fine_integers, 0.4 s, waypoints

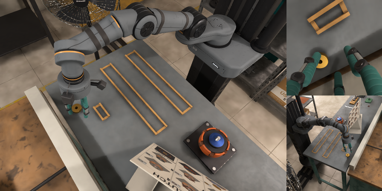R 752 -84 57, 16 -2 -99, -20 98 -5, 55. Base. Camera 787 338 752, -34 -39 -85, -79 62 3
75162,-8393,5746,-3040,29682,-543,5525,0,0,0

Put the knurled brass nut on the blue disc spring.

75182,-8407,5767,-3033,29669,-553,5526,0,-2013,2
